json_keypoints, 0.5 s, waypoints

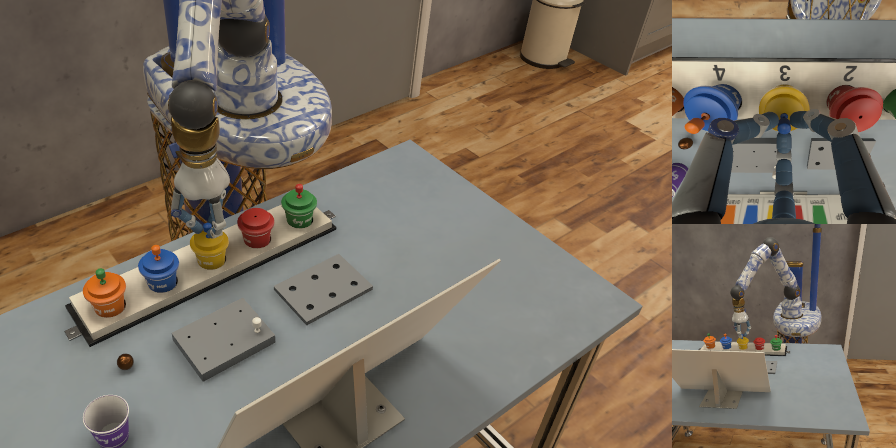R 383 -274 109, 0 0 -100, 48 88 0, 16, tips 0 -16 145, 14 8 145, -14 8 145. Base. Camera 1257 -663 949, -59 46 -66, 59 81 4
{"arm": {"points": [382.9, -273.6, 229.1, 374.7, -289.2, 109.0, 391.9, -257.8, 109.1], "thumb": [0.0, -15.6, 145.0], "index": [14.2, 8.2, 144.9], "middle": [-13.6, 8.0, 145.0]}, "base": [0.0, 0.0, 0.000]}

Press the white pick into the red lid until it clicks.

{"arm": {"points": [387.3, -274.1, 251.7, 372.5, -301.9, 131.6, 403.0, -246.4, 131.7], "thumb": [0.0, -30.6, 147.1], "index": [26.7, 15.0, 146.9], "middle": [-26.3, 14.8, 147.0]}}
